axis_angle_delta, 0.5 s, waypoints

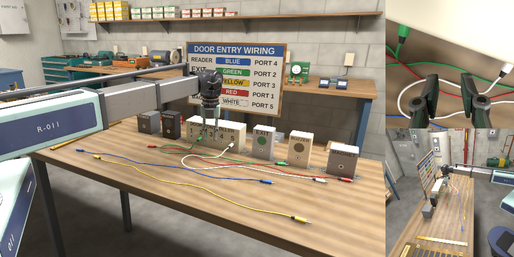R 748 352 941, 1 0 -100, 88 -48 0, 26. Base. Camera 323 -562 1345, 34 88 -35, 93 -36 -1

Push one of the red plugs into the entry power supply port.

position: -8.4 6.6 0.0; rotation: 0.00 0.00 1.00 37.0
